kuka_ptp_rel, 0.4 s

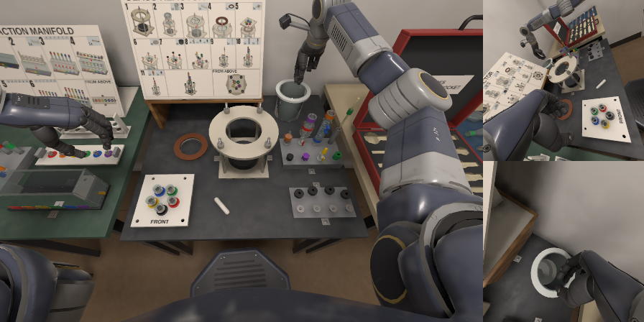R joints 21 89 -70 33 65 -82 23, 691 -262 157, -29 7 -95, 93 -21 -30, 8, tips 15 37 123, 23 59 124, 6 60 124, -10 40 65, -21 39 59. L joints 79 76 -52 106 110 -100 -33, 367 293 245, 0 0 -100, -44 90 0, 35, tips 15 -22 124, 21 -72 125, 4 -72 125, -12 -73 122, -28 -75 109. Torso joints 497. Base. Camera 103 -4 569, 53 -5 -84, -8 -100 0

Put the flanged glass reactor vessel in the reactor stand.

R: PTP_REL {A1 -6.50, A2 -0.99, A3 0.11, A4 -11.29, A5 -0.60, A6 4.04, A7 -3.48}
R: GRIP(15.3)
L: PTP_REL {A1 0.36, A2 -0.43, A3 0.09, A4 -0.12, A5 0.16, A6 -0.23, A7 -0.92}
L: GRIP(35.3)
